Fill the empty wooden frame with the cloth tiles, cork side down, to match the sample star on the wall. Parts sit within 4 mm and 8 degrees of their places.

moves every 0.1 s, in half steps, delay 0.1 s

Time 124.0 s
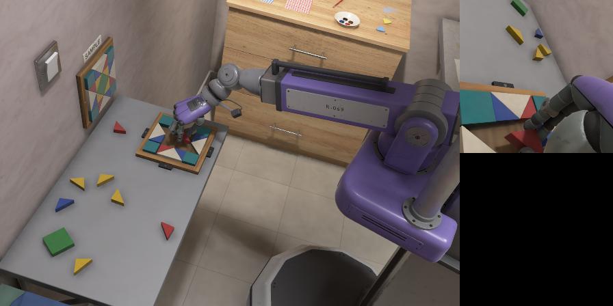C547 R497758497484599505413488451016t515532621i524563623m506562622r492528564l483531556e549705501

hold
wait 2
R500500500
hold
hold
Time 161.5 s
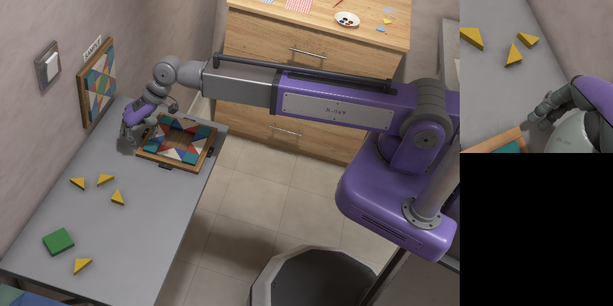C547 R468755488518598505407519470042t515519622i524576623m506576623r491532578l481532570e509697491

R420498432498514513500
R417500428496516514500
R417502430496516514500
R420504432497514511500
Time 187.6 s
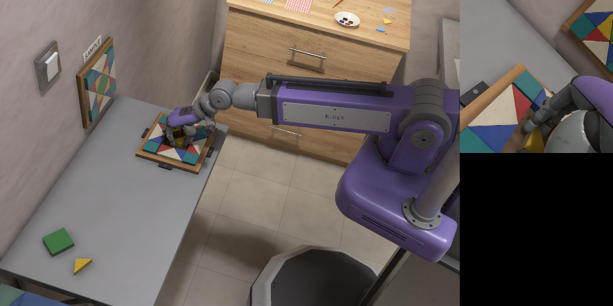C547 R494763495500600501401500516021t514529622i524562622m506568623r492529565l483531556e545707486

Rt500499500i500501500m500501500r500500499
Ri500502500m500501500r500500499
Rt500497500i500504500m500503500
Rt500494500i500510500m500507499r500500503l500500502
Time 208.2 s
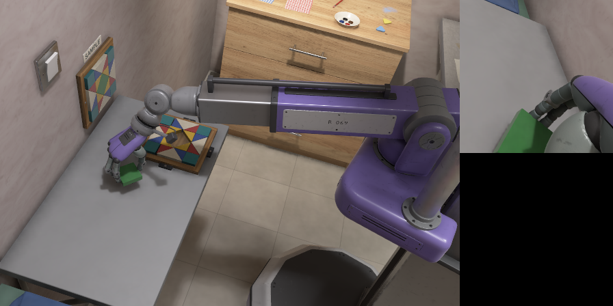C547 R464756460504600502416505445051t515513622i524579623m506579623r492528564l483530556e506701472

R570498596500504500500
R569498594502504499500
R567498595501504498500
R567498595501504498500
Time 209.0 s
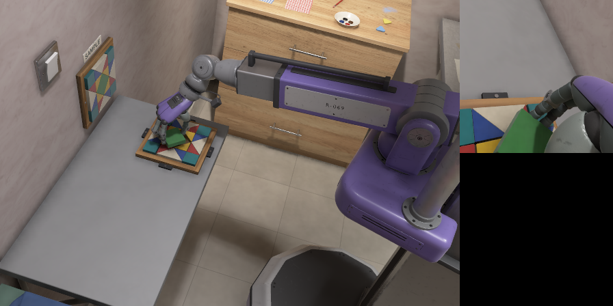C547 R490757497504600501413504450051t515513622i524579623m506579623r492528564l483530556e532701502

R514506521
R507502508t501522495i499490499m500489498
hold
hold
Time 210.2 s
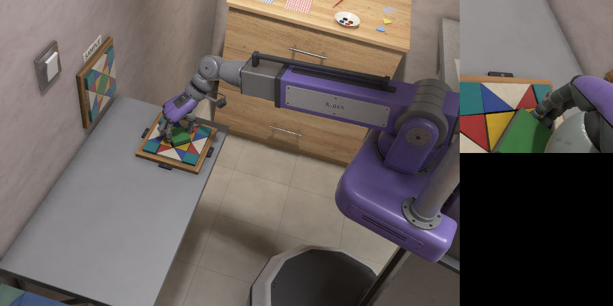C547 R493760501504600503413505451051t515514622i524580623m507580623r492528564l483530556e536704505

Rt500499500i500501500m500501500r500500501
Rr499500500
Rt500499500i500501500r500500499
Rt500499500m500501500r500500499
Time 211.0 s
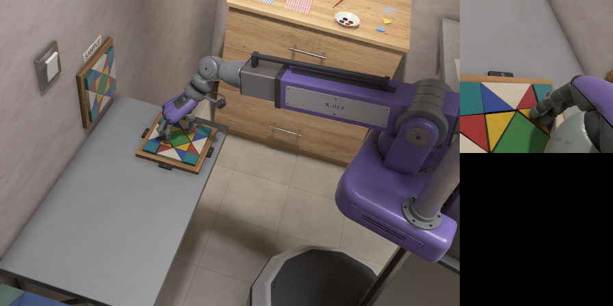C547 R493761500504600503413505451060t515509622i524584623m507584623r492528565l483530557e535704505

R502490501t500501500r499501506l499502510
R502474501
R508452506r500501503l500501505
R518430513r500501503l500501504
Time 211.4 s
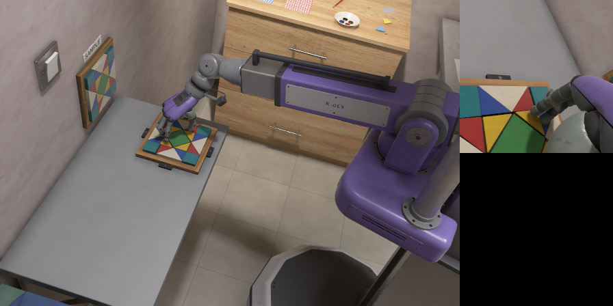C547 R493759500504600503413505451064t515508622i524587623m507587623r492529574l482531566e536702505

R527418521
R535416527r500501502
R538420531
R539426532
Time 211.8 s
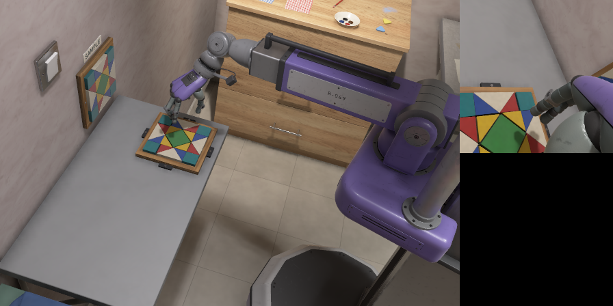C547 R498741505503600503413505451064t515508622i524587623m507587623r492531577l481532570e540689508

R538434531
R536442529
R528458523
R514480513
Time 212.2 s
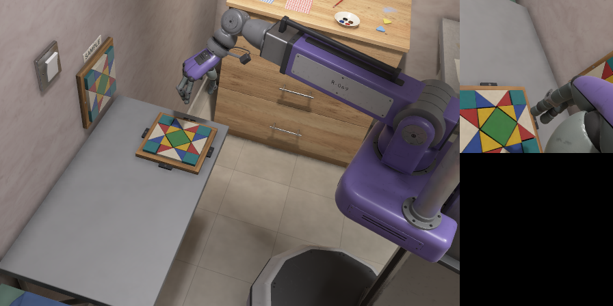C547 R505729511503600503413504451064t515508622i524587623m507587623r492531578l481532570e547678513

hold
hold
R502498499
hold
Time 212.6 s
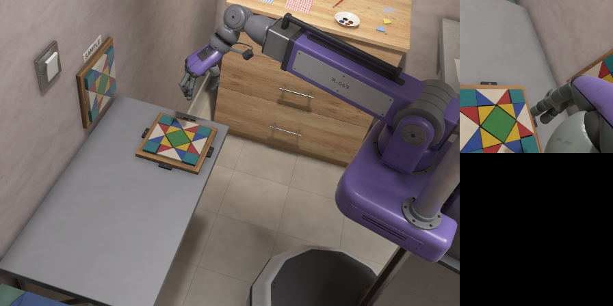C547 R506727512504600503413505451064t515508622i524587623m507587623r492531578l481532570e548676514

hold
hold
hold
hold
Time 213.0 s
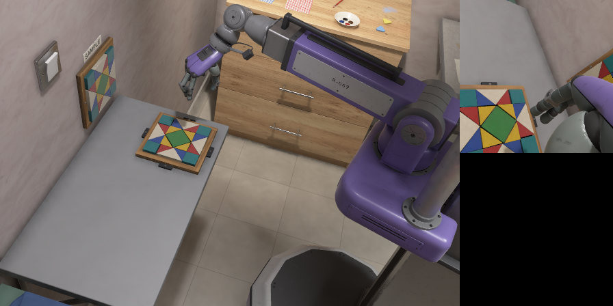C547 R507727512504600503413505451064t515508622i524587623m507587623r492531578l481532570e548676514

hold
hold
hold
hold
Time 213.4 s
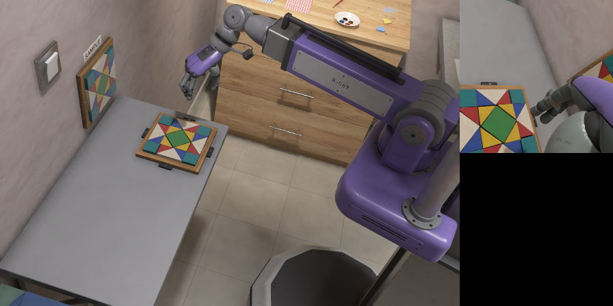C547 R507727512504600503413505451064t515508622i524587623m507587623r492531578l481532570e548676514

done
